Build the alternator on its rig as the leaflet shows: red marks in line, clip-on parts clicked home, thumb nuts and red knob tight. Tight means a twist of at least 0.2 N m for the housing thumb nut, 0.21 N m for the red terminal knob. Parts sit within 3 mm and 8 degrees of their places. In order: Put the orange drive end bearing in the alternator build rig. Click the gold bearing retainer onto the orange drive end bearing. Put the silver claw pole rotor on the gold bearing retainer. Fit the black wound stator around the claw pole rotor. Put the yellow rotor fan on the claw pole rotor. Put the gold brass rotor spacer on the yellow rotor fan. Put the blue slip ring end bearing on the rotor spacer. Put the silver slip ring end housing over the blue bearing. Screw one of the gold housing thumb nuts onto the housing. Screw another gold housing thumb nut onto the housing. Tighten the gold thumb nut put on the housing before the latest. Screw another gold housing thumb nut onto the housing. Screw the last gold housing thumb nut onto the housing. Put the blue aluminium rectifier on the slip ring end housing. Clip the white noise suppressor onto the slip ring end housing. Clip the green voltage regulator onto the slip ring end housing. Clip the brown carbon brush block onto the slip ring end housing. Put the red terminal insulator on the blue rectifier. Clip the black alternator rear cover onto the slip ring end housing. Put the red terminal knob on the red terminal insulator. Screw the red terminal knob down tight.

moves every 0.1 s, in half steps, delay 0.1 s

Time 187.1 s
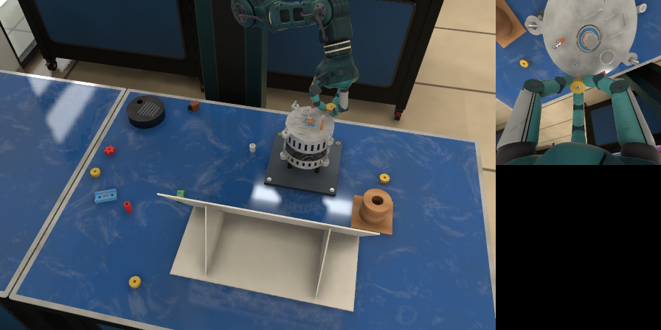C552 R550705456500600500466499594021t500481652i516509651m483510652e502672516

R500498500500614500500t500506498i493496497m509495496
R500498500500614500500t500507497i492495496m510494495
R500498500499608502500t500505498i494496497m508495497
R500498500499568502500t500501499i498499499m503498499
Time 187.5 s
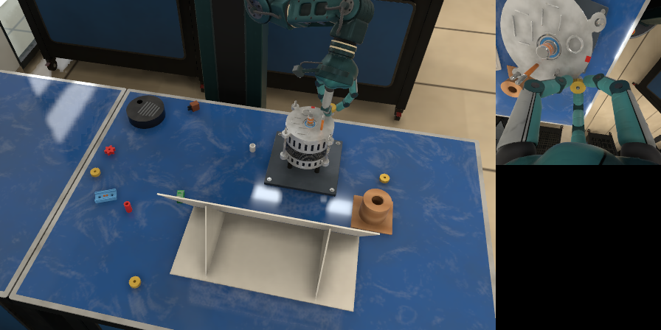C552 R550705456501600501554499584021t500481652i515509651m483510652e511666513

R500498500499518502500t500499500i501500500m499500500
R500498500500456500500t500498500i501501500
R500500500500410500500m499501500
R497500501500390500500
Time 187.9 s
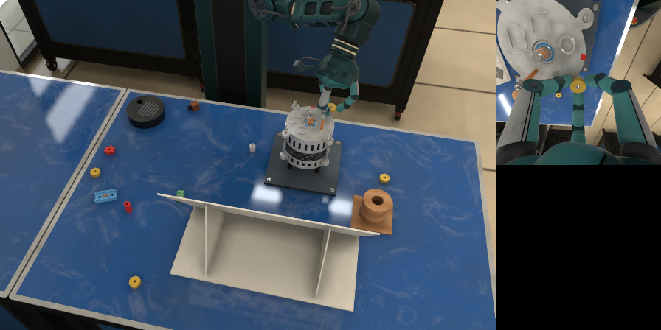C552 R551705456500600500552500585025t500479652i517510652m482510652e513664512

R498500499500386500500t500499501i501501501m503499500
R500500500501386498500t500501500i498499500m504498499
R500500500499394497500t500505498i494496497m508495496
R498500499498434499500t500508497i489494495m511494494
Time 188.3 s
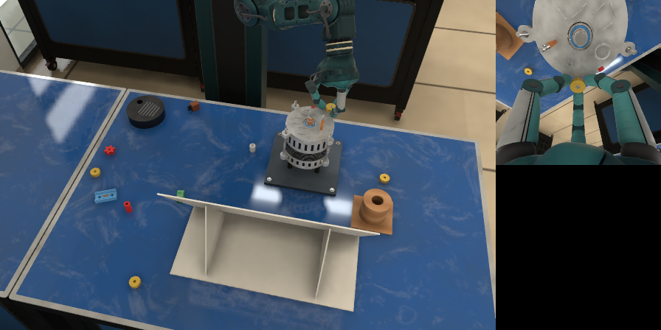C552 R551705456499600501473499596024t500479652i517510652m484509652e504671516

R498500499498482499500t500507497
R498500499501542498500i491495496
R500500500501588498500
R500500500500610500500
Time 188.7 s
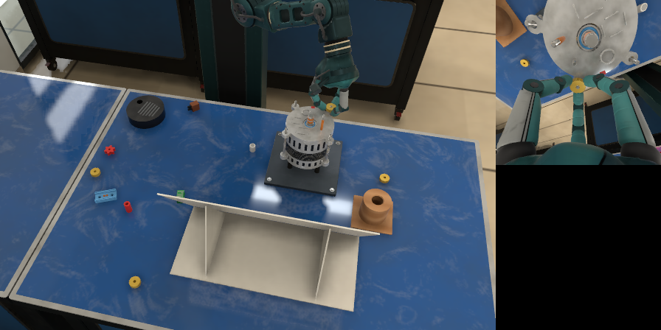C552 R550705456500600500475500597021t500480651i516509651m484509652e502672516

R500498500499614502500
R498498499501614503500
R498498499500608500500
R498498499500568500500
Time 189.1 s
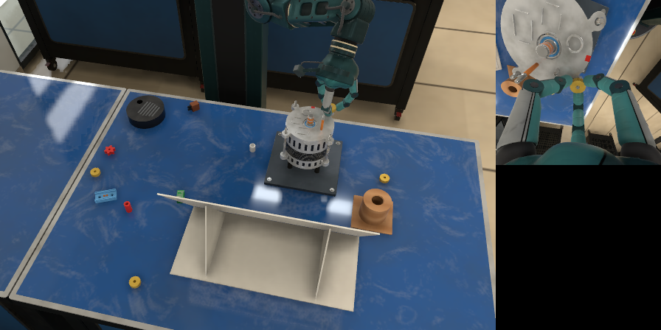C552 R551705456500600500554500584021t500480651i516509651m484509652e511666513

R498498499499526502500
Rt500504498i493496497m508495496
Rt500503499i494497497m507496497
Ri495498498m506497498
